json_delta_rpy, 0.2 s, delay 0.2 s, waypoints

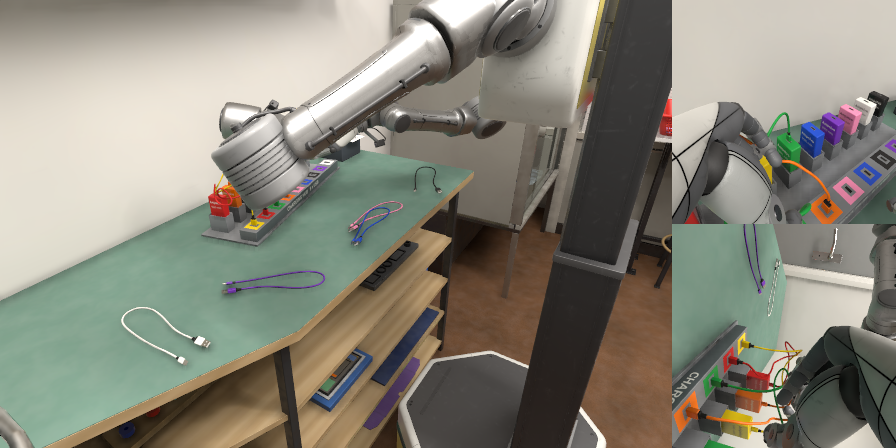R 577 81 982, 82 33 -47, -34 94 6, 11, tips 15 31 135, 17 69 136, 7 47 80, -11 43 71. L 630 190 982, -6 -58 -82, -99 10 0, 29, tips 14 -20 123, 16 -83 125, 7 -47 78, -11 -44 69. Base. Camera -154 916 1373, 54 -69 -48, -80 -59 -4

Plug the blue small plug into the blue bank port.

{"right": {"position": {"x": -0.1, "y": 0.0, "z": 0.0}, "rotation": {"roll": 0.2, "pitch": 0.4, "yaw": -0.1}, "thumb": {"thumb_x": 0.1, "thumb_y": 0.0, "thumb_z": 0.0}, "index": {"index_x": -0.5, "index_y": 0.4, "index_z": -0.1}, "middle": {"middle_x": 0.0, "middle_y": 0.1, "middle_z": 0.1}, "ring": {"ring_x": 0.0, "ring_y": 0.0, "ring_z": 0.1}}, "left": {"position": {"x": 0.1, "y": 2.7, "z": 3.5}, "grip": 0.33, "thumb": {"thumb_x": -0.4, "thumb_y": 4.4, "thumb_z": 2.8}, "index": {"index_x": 0.2, "index_y": -2.8, "index_z": 2.7}, "middle": {"middle_x": 0.0, "middle_y": 0.0, "middle_z": 2.6}, "ring": {"ring_x": 0.0, "ring_y": 0.1, "ring_z": 1.8}}, "base": {"forward": -0.1, "left": -0.1, "turn_left": 0.0}}
